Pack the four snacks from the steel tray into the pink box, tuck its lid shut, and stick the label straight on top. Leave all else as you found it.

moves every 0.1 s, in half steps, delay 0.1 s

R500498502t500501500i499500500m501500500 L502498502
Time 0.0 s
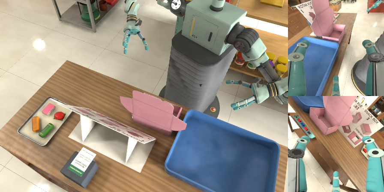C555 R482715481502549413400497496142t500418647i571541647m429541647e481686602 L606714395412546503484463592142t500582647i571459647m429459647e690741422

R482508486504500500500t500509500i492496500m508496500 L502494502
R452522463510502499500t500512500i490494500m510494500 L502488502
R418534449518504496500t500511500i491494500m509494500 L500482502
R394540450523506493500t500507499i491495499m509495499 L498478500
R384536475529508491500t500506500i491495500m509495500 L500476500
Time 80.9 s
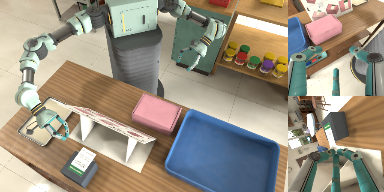C555 R408734353565556448506564577005t500490647i509505647m492505646e363692453 L557724455440563451422470555081t500548647i542476647m458476647e616724539

hold
hold
Rt500498500i498499500m501499500
hold
Rt500498500
Rt500498500
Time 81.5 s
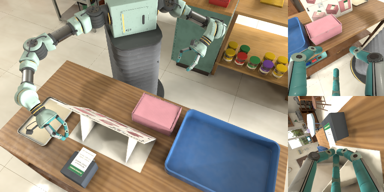C555 R408734353565556448506564577004t500487647i508505647m492504647e362692453 L556724455440563451422470555081t500548647i542476647m458476647e616724538

Rt500498500
Rt500498500
Rt500498500
Rt500498500
Rt500498500
Rt500498500
Rt500498500
Rt500498500
Rt500498500
Rt500498500
R506506501498500496500t500496499
R516524496493498489500t500496499
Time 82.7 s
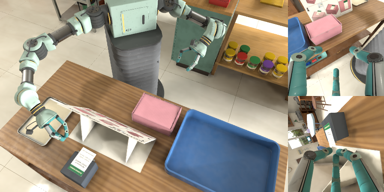C555 R408734353565556448506564577009t500480647i508504647m492504647e362692453 L556724455440563451422470555081t500548647i542476647m458476647e616724538

R527542491490498483500t500496499
R533554488486498479500t500494500
R533554488486498479500t500494500
R529550491486498479500t500493501
R525542493488498481500t500493501
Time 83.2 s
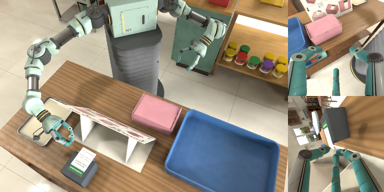C555 R413743350572544446513568572015t500472646i508504647m492504647e365700451 L556724455440563451422470555081t500548647i542476647m458476647e616724538

R521534494490500485500t500493501
R516524496493500489500t500493500
Rt500493500
Rt500495500
R500498502500500500500
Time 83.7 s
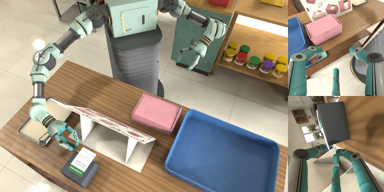C555 R417749349575534444519570568022t500461647i508504647m492504647e369709450 L556724455440563451422470555081t500548647i542476647m458476647e616724538

hold
hold
R514498496
R527500489
R540502483
R544502481
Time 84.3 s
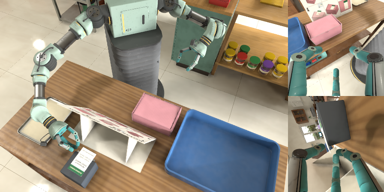C555 R419749348575534444519570569023t500459647i508504647m492504647e370709449 L556724455440563451422470555081t500548647i542476647m458476647e616724538

R542500483
R540498483
R536496484
R536494484
R529488487504504496500
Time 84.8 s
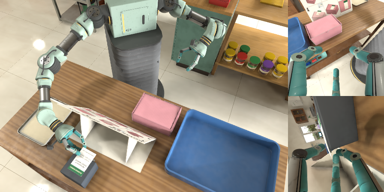C555 R427750343576534444519570569023t500459647i508504647m492504647e375710445 L556724455440563451422470555081t500548647i542476647m458476647e616724538

R519484492507510491500
R508478497511514487500
R502472502514516482500
R498470502516516480500
R500472502514516482500
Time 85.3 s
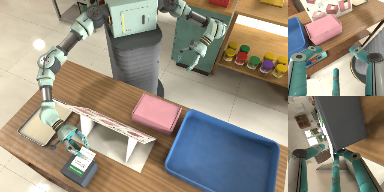C555 R430747342574532441529564571023t500459647i508504647m492504647e376710444 L556724455440563451422470555081t500548647i542476647m458476647e616724538

R498478502511512487500
hold
hold
hold
hold
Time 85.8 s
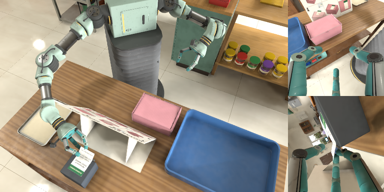C555 R430744341572531438538557573023t500459647i508504647m492504647e374708445 L556724455440563451422470555081t500548647i542476647m458476647e616724538

Rt500503502
hold
Rt500503502
Rt500503501
Rt500504501
Rt500504501
Rt500504501
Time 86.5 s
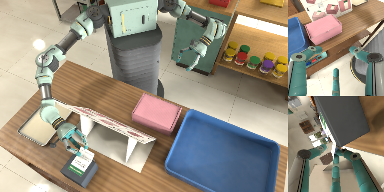C555 R430744341572531438538557573020t500464650i508504647m492504647e374708445 L556724455440563451422470555081t500548647i542476647m458476647e616724538

Rt500505500
Rt500506500
Rt500507500
Rt500507499
Rt500507499
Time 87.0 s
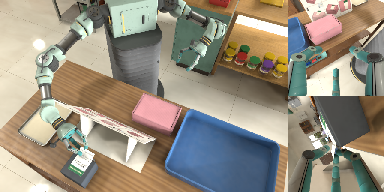C555 R430744341572531438538557573015t500471650i508504647m492504647e374708445 L556724455440563451422470555081t500548647i542476647m458476647e616724538

Rt500508499
Rt500507499
Rt500507498
Rt500508498
hold
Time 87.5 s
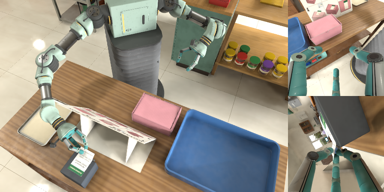C555 R430744341572531438538557573006t500484648i508504647m492504647e374708445 L556724455440563451422470555081t500548647i542476647m458476647e616724538

Rt500506498m501499500
Rt500508497m501498500
Rt500510496
Rt500510494m501496499
R500494502m501494499
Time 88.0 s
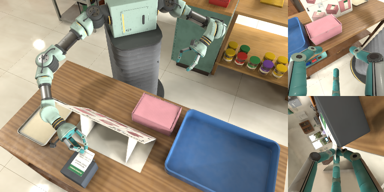C555 R430744341572531438538557573003t500490647i508505647m493506647e374708445 L556724455440563451422470555081t500548647i542476647m458476647e616724538

R500488498t500508495m502493497
R498478496
R495470493t500506497
R493462493
R493454491t500498502i499499499
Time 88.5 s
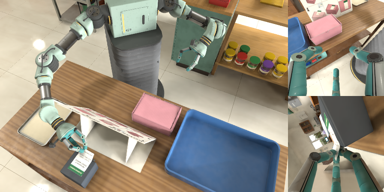C555 R430742341572531438538557573001t500492645i508504647m494505647e374707445 L556724455440563451422470555081t500548647i542476647m458476647e616724538

R493450491t500496502i498498498m502496498
R493444489t500496503i497496498
R492442487i498498499
R490442485t500501500i499500500
R490442487t500504498i500501500
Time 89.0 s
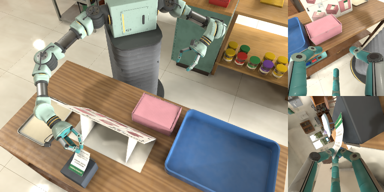C555 R428732338572531438538557573002t500487649i507503646m493501646e375702443 L556724455440563451422470555081t500548647i542476647m458476647e616724538

R491442493t500504497
R486444502t500504497
R475452513t500504497
R466462520t500506496
R459474525t500506496
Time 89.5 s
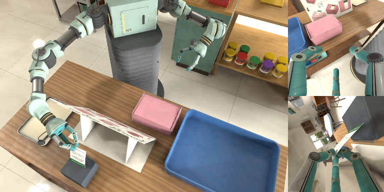C555 R426721336572531438538557573002t500489647i508504647m494502645e374696443 L556724455440563451422470555081t500548647i542476647m458476647e616724538

R457484525t500507497i498499500
R457490525
R466494520
R479496514
hold
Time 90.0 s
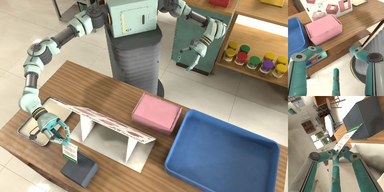C555 R417718340572531438538557573001t500491646i507505647m494503646e368695447 L556724455440563451422470555081t500548647i542476647m458476647e616724538

hold
hold
hold
B500503495
B499509486
B499517474
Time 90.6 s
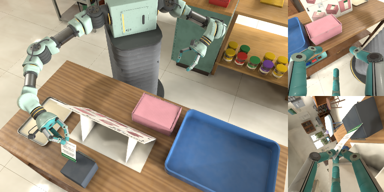C555 R415718341572531438538557573001t500491646i507505647m494503646e368695448 L556724455440563451423470556081t500548647i542476647m458476647e616724538

B499524463
B499531453
B499536444
B499541436
B500546429
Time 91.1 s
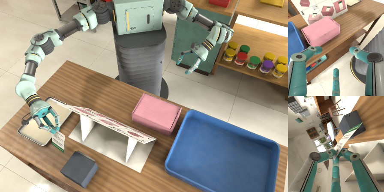C555 R401718356563531429548557567001t500491646i507505647m494503646e368695468 L556724450434563460431470566081t500548647i542476647m458476647e626724524

B500550423
B500553418
B500555415
B500556414
B500556414
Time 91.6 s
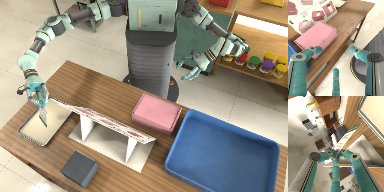C555 R378718390542531414564557551001t500491646i507505647m494503646e376695507 L552724439426563479451470582081t500548647i542476647m458476647e640724491

B500555415
B500553417
B500550421
B500547427
B499543434
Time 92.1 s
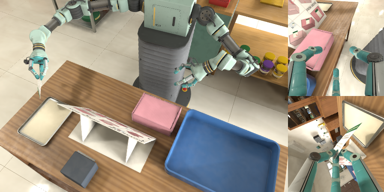C555 R365718428517531406575557533001t500491646i507505647m494503646e397695545 L546724429423563499474470592081t500548647i542476647m458476647e644724453

B499537443
B499531452
B499525461
B499518471
B499511483
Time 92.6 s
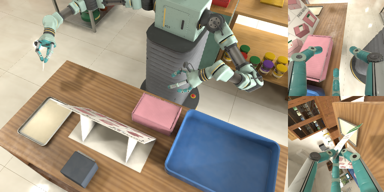C555 R362718461496531405580557516001t500491646i507505647m494503646e416695566 L539724423424563516495469595081t500548647i542476647m458476647e641724428

hold
hold
hold
hold
hold
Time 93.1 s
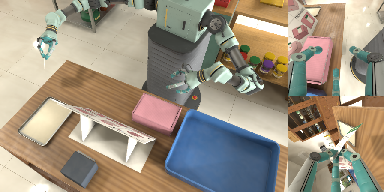C555 R362718466494531405581557513001t500491646i507505647m494503646e419695569 L538724422425563518498470595081t500548647i542476647m458476647e640724424

hold
R523494489502498500500 L501500488508494497500t500494500i495503500m505502500
R542494477504496500500 L497504474516488496500t500488500i490506500m511506500
R564492463506492501500 L494506462523482493500t500488500i490506500
R581492455508490501500 L493508458525480493500t500487500i489506500m511506500
